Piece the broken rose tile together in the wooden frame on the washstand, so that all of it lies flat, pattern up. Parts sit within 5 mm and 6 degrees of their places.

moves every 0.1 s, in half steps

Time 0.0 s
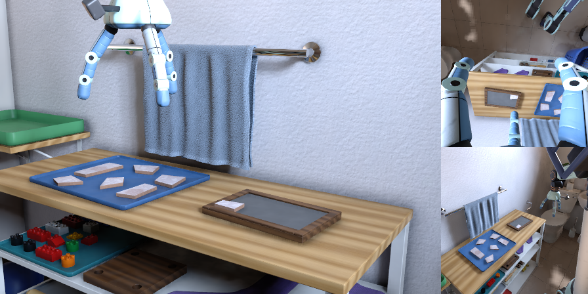C513 R469522437499600500449500586142t500418647i571541647m429541647e389437412

hold
B505500500
B517500500
B532500500
B545500500
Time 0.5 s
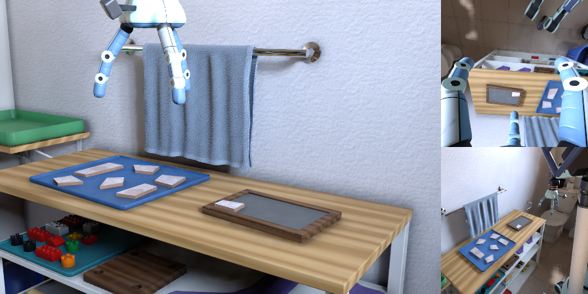C513 R476521441500600500449500586142t500418647i571541647m429541647e394437416

B553500500
B556500500
B553500500
B544500499
B530500499
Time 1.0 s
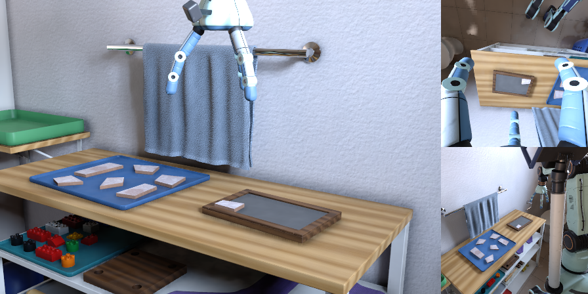C513 R501522455499600500449500586142t500418647i571541647m429541647e418437430

B513500500
hold
hold
hold
hold
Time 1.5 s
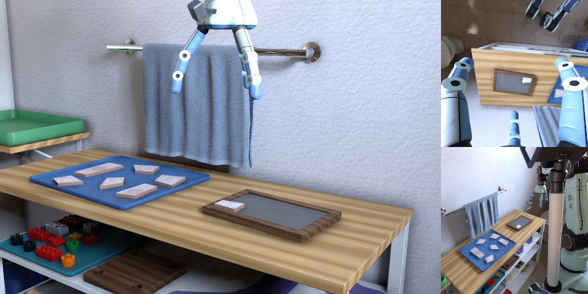C513 R501522456499600500449500586142t500418647i571541647m429541647e421437431

hold
hold
R494506509t500503500i497498500m503498500
R489514517t500512500i490494500m510494500
R483522528i490494500m510494500
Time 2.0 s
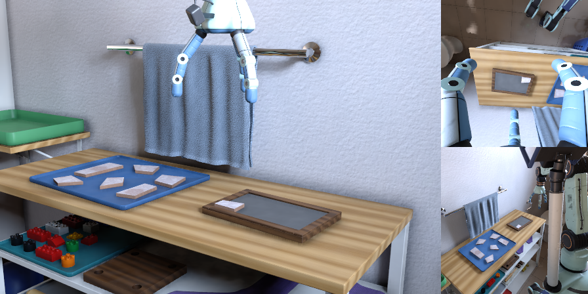C513 R500524458499600500449500586132t500426647i564537647m436537647e421437432

R476528538t500510499i491495499m509495499
R468538550500502500500t500507499i491495499m509495499
R461546560t500506500i490495500m510495500
R457552570t500505500i489494500m511494500
R451556576501502501500t500506500i489494500m511494500
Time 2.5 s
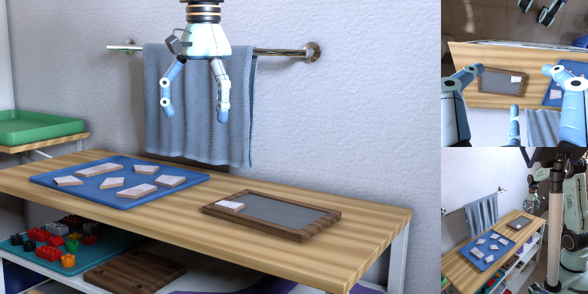C513 R490536474499600499450500587103t500437646i550529647m450529647e421437435

R450560577t500507500i490494500m510494500
R450560580503502500500t500508500i490494500m510494500
R451558578501502499500t500509500i490494500m510494500
R449560578500502500500t500509500i491494500m509494500
R451560578501502501500t500509500i496497500m504497500
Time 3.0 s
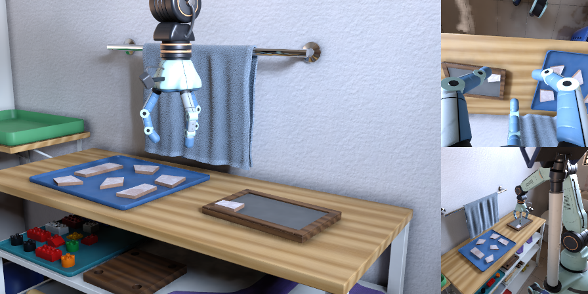C513 R476552495499600499452501588072t500449646i536520647m464520647e424441443

R451560578501502501500t500511500i496498500m504498500
R450558577t500508500i499500500m501500500
R449558578503502500500t500502500i494497499m507497499
R451560578503504500500t500504500i499499500m501499500
R453560577i497498499m503498499
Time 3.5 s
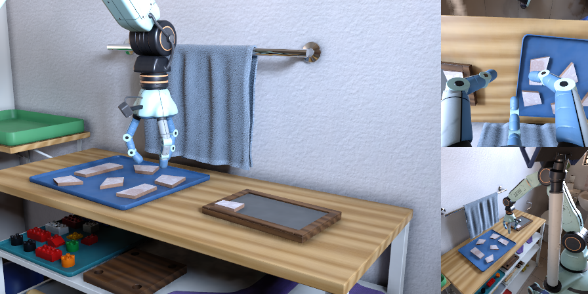C513 R463568516499600499454500589060t500459647i532518646m469518646e428448458

R456554571t500507499i494496499m506496499
R460546564t500501500i499500500m501500500
R468536547501502501500t500501500i503502501m497502501
R478526534
R490514519
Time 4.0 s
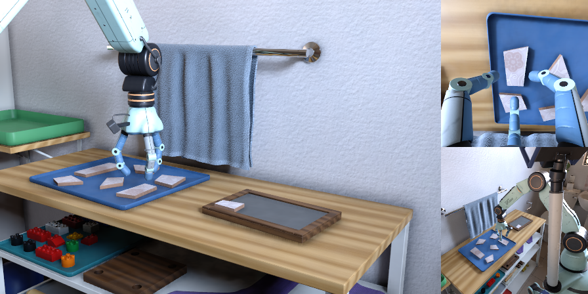C513 R454578530499600499455500589059t500462646i532519647m468519647e429457471

R496506507
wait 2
R500500500
hold
R500502500i498499499m502499499
R500510500i499500500m500499500
R501520499
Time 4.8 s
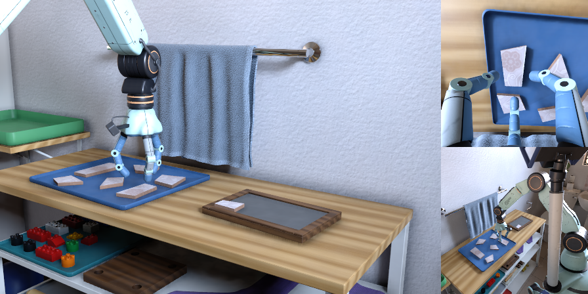C513 R454580530499600500455500589059t500462646i532519646m468519646e429458472

R501530499
R501538499500502497500
R501536499
R500526500
R500514500
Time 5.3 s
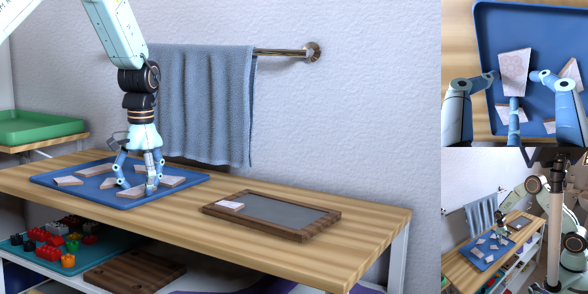C513 R454587530500600500456500590059t500462646i532519646m467518647e431462475

Rm500501500
hold
hold
Rt500504500i496498500m504499500
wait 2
Rt500505500m504498500
Rt500505500
Ri500500501m500501500
Rt500503499i497498499m503499499
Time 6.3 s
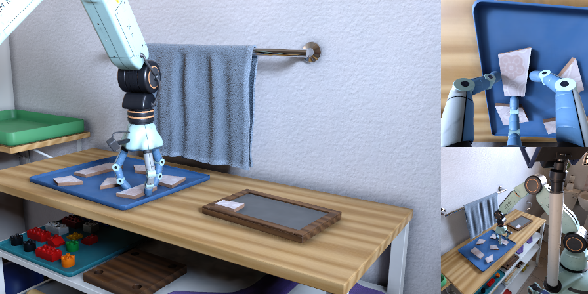C513 R455587530500600500456500590056t500465647i532519646m469518647e431462475

Rt500506498i492495498m508496498
Rt500510497i488492497m512493497
hold
R503502500i488493498
R503492500t500507499
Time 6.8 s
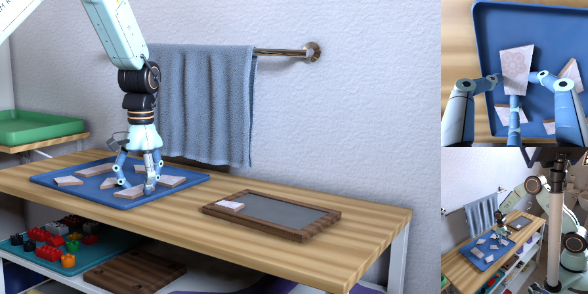C513 R454588530500600500456500590045t500470645i529517645m476514645e431462475

R507476499i489493498m506497499
R513460496t500507498m506497498
R532458490i491493497
R559466482500502500500
R585480476
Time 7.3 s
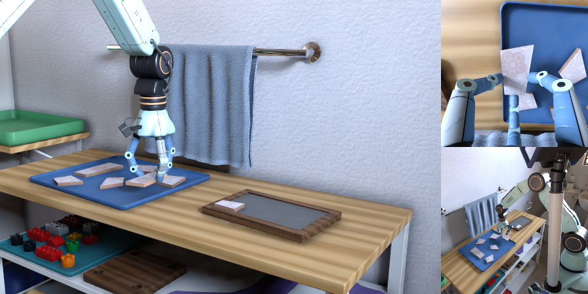C513 R462579528500600500457500590044t500471646i528517646m476513645e432458471

R601490470500502500500
R610496468
R613500468500502500500
R613500468499504499500
R614500466i491492496m506498498
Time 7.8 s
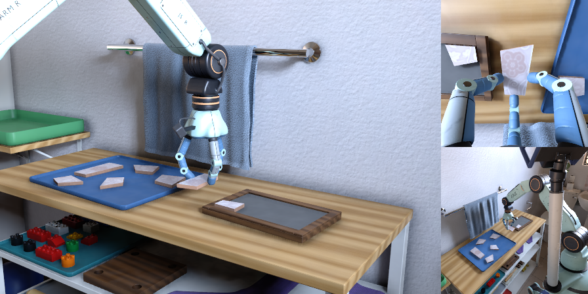C513 R494578519499600500459500591044t500471646i528517646m476513645e444465467

R607500468
R594500472500502500500
R575500478
R555500484500502497500
R534500491500502497500
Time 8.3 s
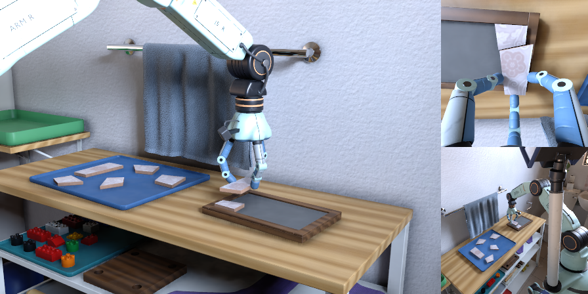C513 R515578512500600500460500592044t500470646i528517646m476514645e454474465

R516500496
R504500499
hold
hold
R501506504
R503514506
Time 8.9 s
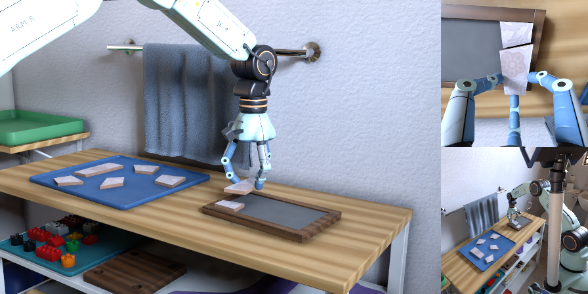C513 R516579512500600500460500592044t500470646i528517646m476514645e456475465

R504522507500498500500
R503526506
R500522503500498500500
R500516500i491491497m505498499
hold
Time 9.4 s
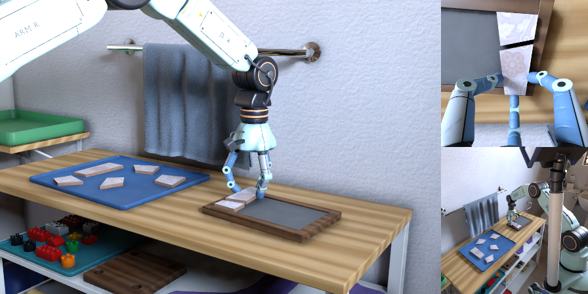C513 R517584513500600500459500591044t500470646i528517646m476514645e457479467

hold
Rt500505499i493493498m504498499
R500502500t500502499i498498499m501499499
Rt500499500i501500500m499501500
R500500500t500499500i501501500m499501500
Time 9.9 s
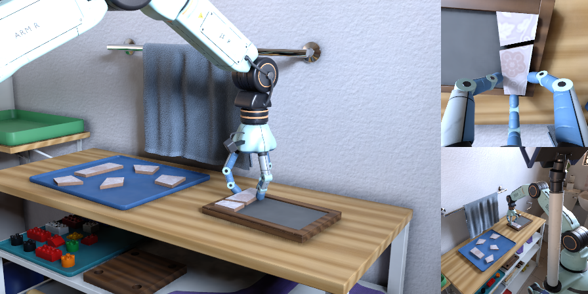C513 R517584513500600500459500591045t500469646i528517646m475513645e457479467

hold
R494498497
R486498495
R483500492
R484500493i500499500m498501500
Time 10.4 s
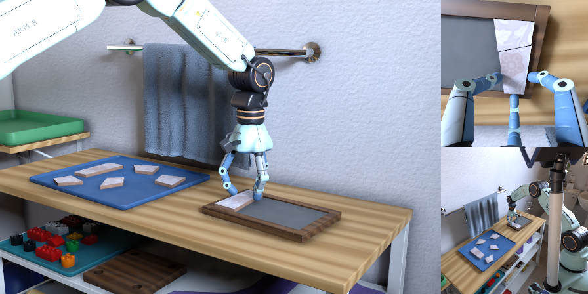C513 R515584512500600500459500591047t500468646i529518646m475514645e456477466

R490500496t500499500i499499500
R493500496m499501500
Rm500501500
hold
Rt500501500
hold
Rm502501500
hold
Rt500494500i505503500m497504500
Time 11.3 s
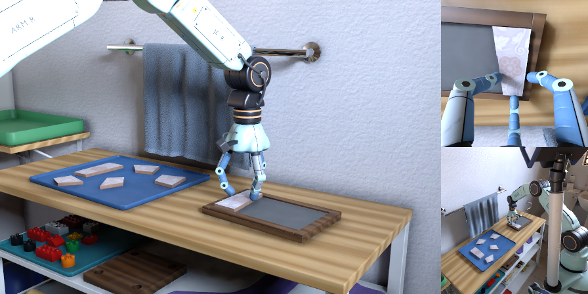C513 R513584511500600500459500591049t500468646i528517646m472516646e455475465

R497494500t500492500m495505501
R494484503501502501500t500491500m494505501
R483478506501510501500t500496500
R466480509500518500500t500500501m498500500
R444484518500528500500i501500501
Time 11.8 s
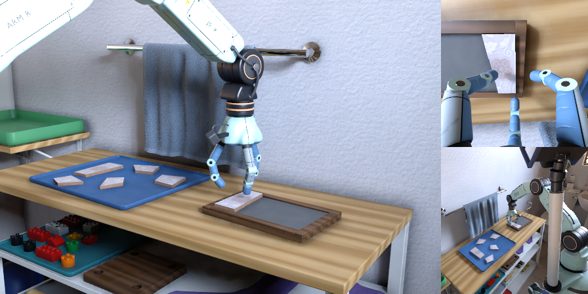C513 R508580513500600500468500595063t500460647i533519646m466520647e453471465

R425490525500538500500t500501500
R413494529500544500500
R401498532500550503500
R394498534500554503500
R392498534501554501500
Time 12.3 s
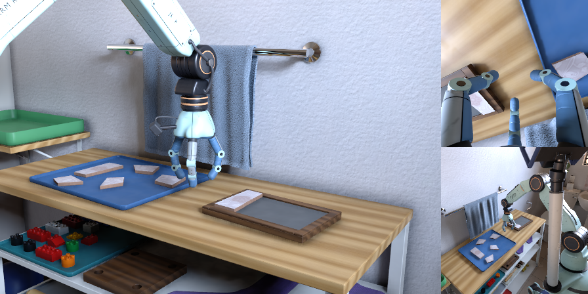C513 R482578521500600500513500599063t500461646i534520647m466520646e441463467

R392498534501554501500
R392500534500554503500
R394500534500554503500
R394500534500554503500
R390498535500554503500
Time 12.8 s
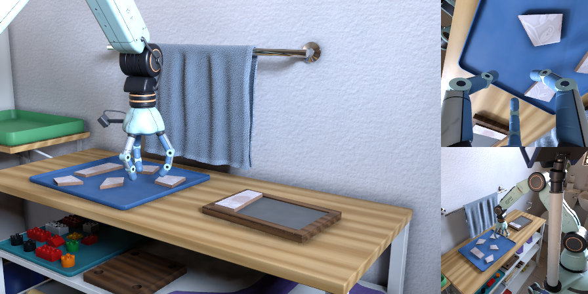C513 R453578531500600500559500581063t500461646i534520647m466520646e429457471

R392498534500554503500
R393498532501554501500
R393498535501554501500
R393500535500554503500
R394500534500554503500
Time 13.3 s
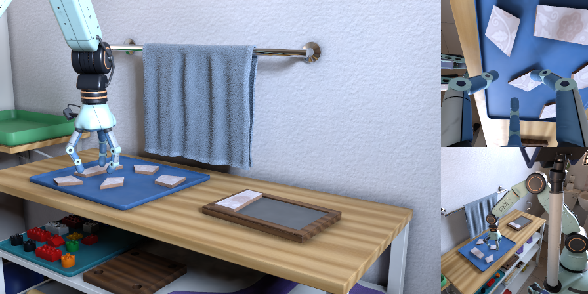C513 R424578540499600500591501542063t500461646i534520647m466520646e417456476

R401498532500550503500
R414498528500544503500
R432500521499534501500
R453500513500524500500
R475500509501514501500
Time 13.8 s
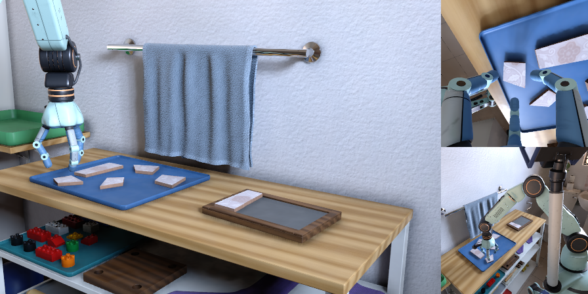C513 R405578546499600500599501511063t500461646i534519647m466520646e408457481

R489500503501506501500
hold
hold
hold
R503506500
R503514500
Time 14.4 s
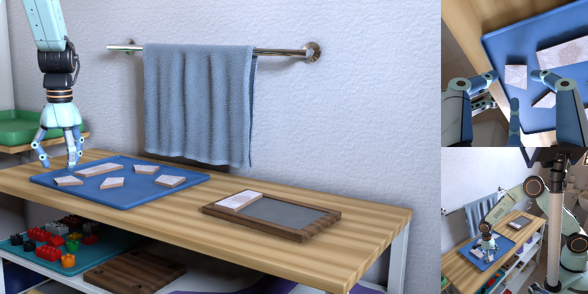C513 R404578546499600500600501510063t500461646i534519647m466520646e408457481

R503524500
R503532500500502500500
R501536501499502499500
R500534500
R500526500
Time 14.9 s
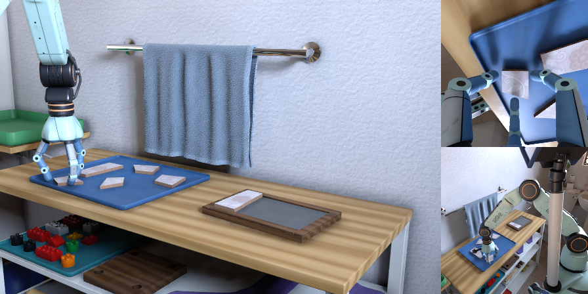C513 R405587546500600499600500509063t500461646i534519647m466520646e408461485

R500518500
hold
hold
Rt500505500i496498500m504498501
hold
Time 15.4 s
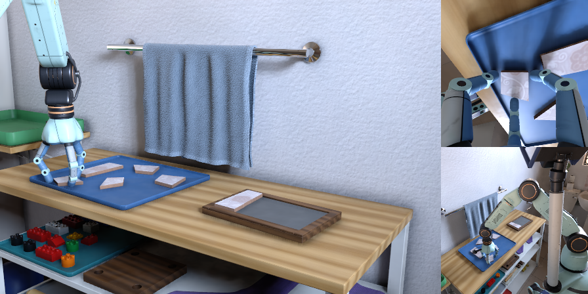C513 R405587546500600500600500509061t500463646i534519647m466519646e408462486

hold
Rt500505500i495498500m504498500
Rm504498500
Rt500502500
Rt500499500i499500500
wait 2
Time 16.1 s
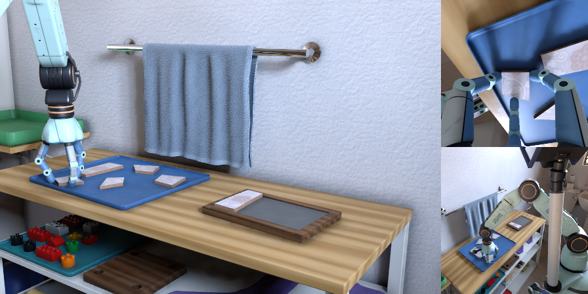C513 R405587546500600500600500509057t500466647i532518647m466519647e408462486

Rt500503499i497499499m503499499
Rt500506498i492496498m507496498
Rt500507498m508496498
R499506499t500505499
R500498497i493495499m504498500
R500486497
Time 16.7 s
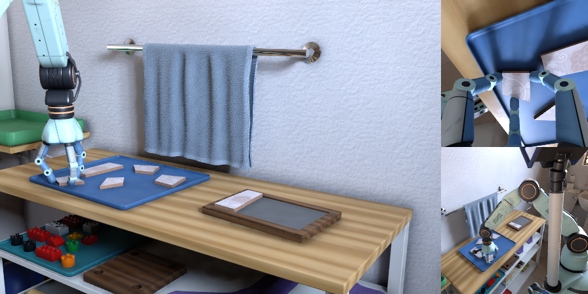C513 R405588546500600500600500509053t500469646i531518646m470518646e408462486

R507470496499494501500i493494498
R517460491500486500500
R539462480500476500500
R563470467500468500500
R584484457500462500500
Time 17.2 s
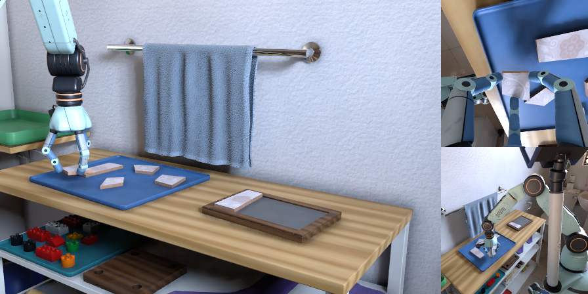C513 R413579541499600500597501526053t500468646i531518646m469517646e412456479

R597494449500456500500
R603498446499452499500
R605500446499452499500
R607500445499452499500
R605500444499452499500
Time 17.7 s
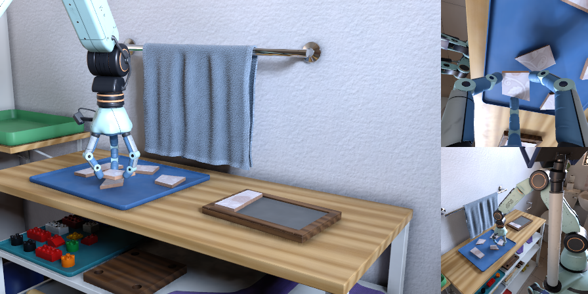C513 R441578527499600500577501564053t500468646i531518646m469517646e423453469

R605500444500452500500
R605500444500450500500
R607500445500450497500t500505499i494493498m504499499
R605502446500452497500
R607502445499452499500
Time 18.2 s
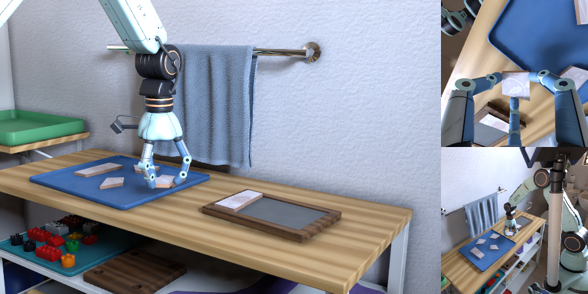C513 R469578512499600500542500591053t500468646i531517646m470518646e434454462

R605500444499450499500
R605500444500450497500
R604500445500452497500
R604500445499452499500
R604500448499452499500
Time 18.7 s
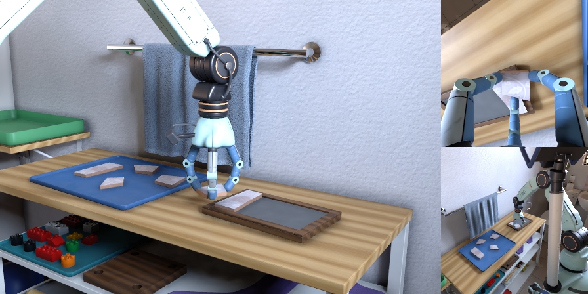C513 R498579497499600500497500600053t500468646i532517646m470518646e446459457

R594500452499456499500
R580500458499462499500
R560500467500472497500i494495498m502498499
R542500477500480497500
R524500487499488499500
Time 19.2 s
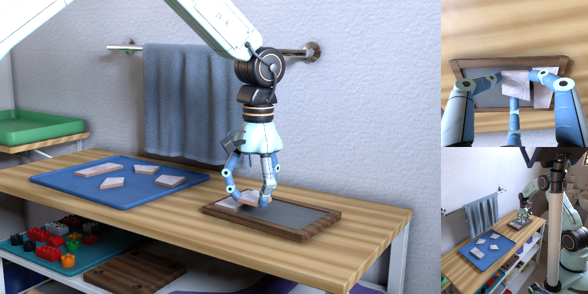C513 R517579487499600500468500595053t500468646i532517646m470517646e455466453

R510500496
R503500500
hold
R500500500
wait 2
R501506504
R503512511
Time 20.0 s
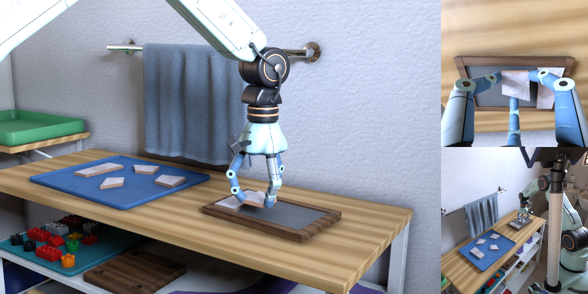C513 R519579486500600499465501594053t500468646i532517646m470517646e456467453

R504522513503502500500
R504528510503504500500i493494498m502499500
R503526506
R500518503
R500508500
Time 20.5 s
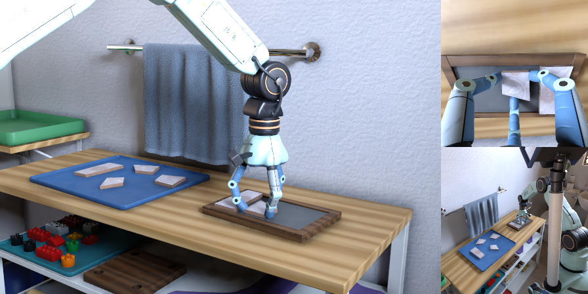C513 R520585489499600500466499594053t500468646i531517646m469517646e459471455

R500504500
R500502500
hold
Rt500504499i496496499m502499500
Rt500501500i498499500m501500500
Rt500499500i501501500m499501500
Rt500497500i502501500m498501500
Rm498501500
hold
Rm501500500
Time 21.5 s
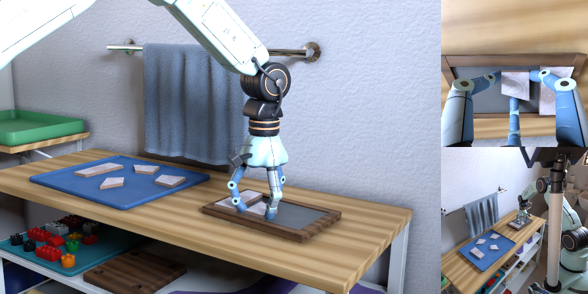C513 R520585489499600500466499594057t500466646i533518646m467518646e459471455

R501498499501500507500i502500500
R504494499503500517500m501499500
R506492500503500517500t500498500i501500500
R503492500503500514500i498500500m499500500
R493496501t500498500m500501500
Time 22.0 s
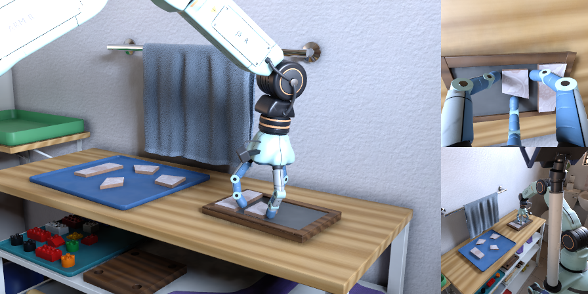C513 R520584489487599503467493594058t500464646i533518646m468518646e462475454

R484498504
R477498506m500501500
R477500506
R479500507
R480500506
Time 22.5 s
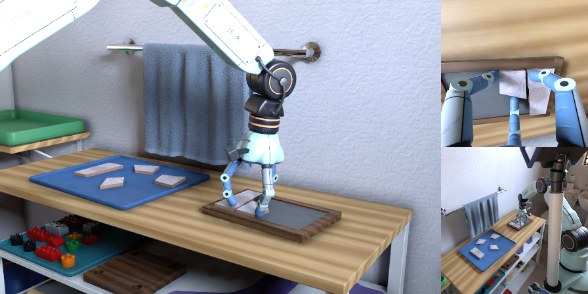C513 R514584490487599503467493594058t500463646i532518646m468519646e459472455

R486500503
R493500501
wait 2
R497502500
hold
Rt500501500
hold
R499500501t500496500i504503500m497502500
R499492501m496503500
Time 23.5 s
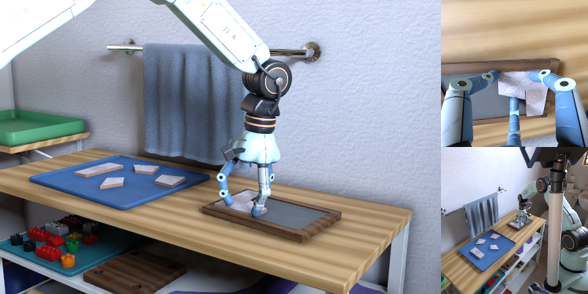C513 R513583490488599503467493594059t500462647i532518646m467519646e458471455

R496484504500502500500t500495500m496503500
R489480514500510500500t500498500
R479482527499518499500m499500500
R465488544496528499500
R454492559494536497500
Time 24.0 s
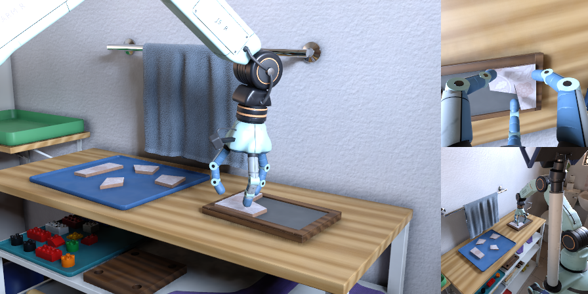C513 R508579496489599503479495598068t500457646i536521646m463521646e455468457

R444494571494546497500
R436498577494550497500
R432500584496554496500
R430498589496556496500
R430498586497554497500
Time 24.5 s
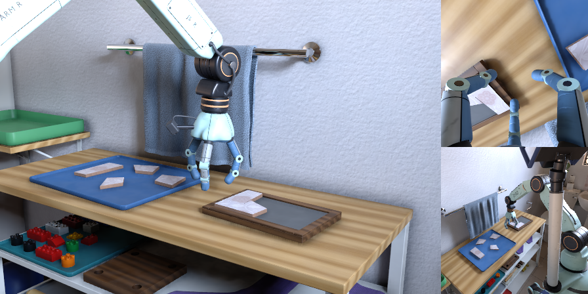C513 R491578518493600501525501597068t500457646i536521646m463521646e446466466

R430500586497554497500
R432500587499556496500
R433500586499556496500
R437500576500550497500
R446500567500544497500
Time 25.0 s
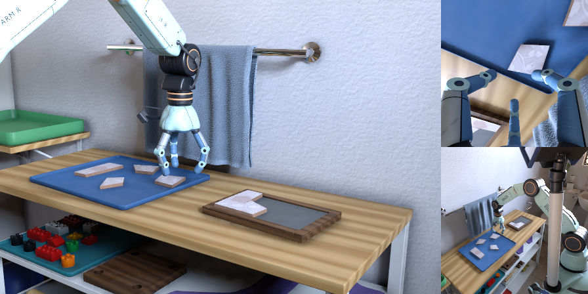C513 R473578540498600500569501573068t500457646i536521646m463521646e437468477

R458500551500534497500
R471500536500524500500
R485500519500512500500
R494500509500504500500
hold
